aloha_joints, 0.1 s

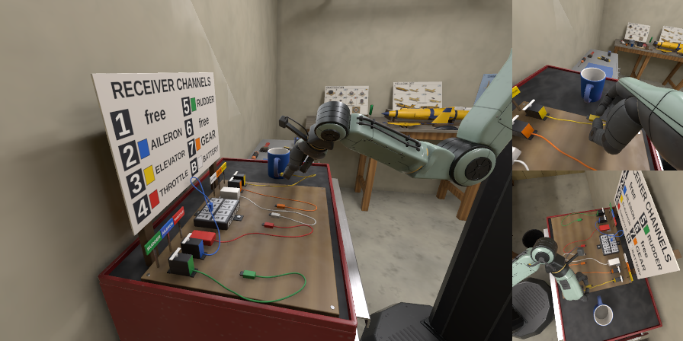R joints 19 18 97 -45 -100 106, 556 -330 46, 35 -29 -89, -64 -77 0, 0, tips 22 42 128, 24 69 131, 8 53 82, -14 49 73. Torso joints 769. Camera 888 269 345, -33 -86 -38, -93 37 -2
[0.329, 0.310, 1.686, -0.779, -1.752, 1.855, 0.00, 0.022, 0.042, 0.128, 0.024, 0.069, 0.131, 0.008, 0.053, 0.082, -0.014, 0.049, 0.073, 0.769]

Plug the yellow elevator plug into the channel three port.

[0.330, 0.311, 1.681, -0.778, -1.749, 1.856, 0.00, 0.022, 0.044, 0.127, 0.024, 0.066, 0.129, 0.008, 0.053, 0.082, -0.014, 0.050, 0.073, 0.769]
